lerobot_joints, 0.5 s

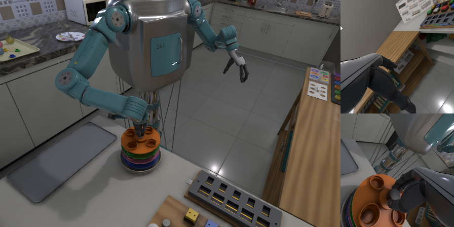R joints 20 53 -25 100 92 -100 -97, 311 -309 1015, 0 0 -100, -57 82 0, 27, tips 15 26 124, 24 69 125, 6 69 125. L joints 4 46 -5 142 33 -94 38, 360 283 1113, 0 0 -100, -100 0 0, 96, tips 15 12 123, 21 -106 124, 4 -106 125. Torso joints 481. Base. Camera 842 -706 1632, -54 58 -61, 69 72 8
{"right_j1.pos": 20.4, "right_j2.pos": 52.7, "right_j3.pos": -25.3, "right_j4.pos": 99.7, "right_j5.pos": 91.8, "right_j6.pos": -100.2, "right_j7.pos": -97.1, "right_grip.pos": 28, "right_thumb_x.pos": 15.1, "right_thumb_y.pos": 26.4, "right_thumb_z.pos": 123.9, "right_index_x.pos": 23.7, "right_index_y.pos": 68.6, "right_index_z.pos": 125.3, "right_middle_x.pos": 6.5, "right_middle_y.pos": 68.6, "right_middle_z.pos": 124.9, "left_j1.pos": 4.3, "left_j2.pos": 46.0, "left_j3.pos": -5.3, "left_j4.pos": 142.2, "left_j5.pos": 32.6, "left_j6.pos": -94.2, "left_j7.pos": 37.5, "left_grip.pos": 100, "left_thumb_x.pos": 15.1, "left_thumb_y.pos": 12.0, "left_thumb_z.pos": 123.1, "left_index_x.pos": 21.2, "left_index_y.pos": -105.7, "left_index_z.pos": 124.2, "left_middle_x.pos": 4.1, "left_middle_y.pos": -106.2, "left_middle_z.pos": 125.3, "t1.pos": 481.4, "forward.pos": 0.0, "left.pos": 0.0, "turn_left.pos": 0.0}

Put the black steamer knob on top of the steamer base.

{"right_j1.pos": 20.2, "right_j2.pos": 52.1, "right_j3.pos": -25.8, "right_j4.pos": 98.3, "right_j5.pos": 90.9, "right_j6.pos": -99.6, "right_j7.pos": -98.3, "right_grip.pos": 13, "right_thumb_x.pos": 15.9, "right_thumb_y.pos": 35.5, "right_thumb_z.pos": 121.8, "right_index_x.pos": 23.2, "right_index_y.pos": 63.7, "right_index_z.pos": 123.7, "right_middle_x.pos": 6.5, "right_middle_y.pos": 65.8, "right_middle_z.pos": 123.6, "left_j1.pos": 4.3, "left_j2.pos": 46.0, "left_j3.pos": -5.4, "left_j4.pos": 142.2, "left_j5.pos": 32.6, "left_j6.pos": -94.2, "left_j7.pos": 37.6, "left_grip.pos": 100, "left_thumb_x.pos": 15.1, "left_thumb_y.pos": 12.0, "left_thumb_z.pos": 123.1, "left_index_x.pos": 21.2, "left_index_y.pos": -105.7, "left_index_z.pos": 124.2, "left_middle_x.pos": 4.1, "left_middle_y.pos": -106.2, "left_middle_z.pos": 125.3, "t1.pos": 481.4, "forward.pos": 0.1, "left.pos": 0.1, "turn_left.pos": 0.0}
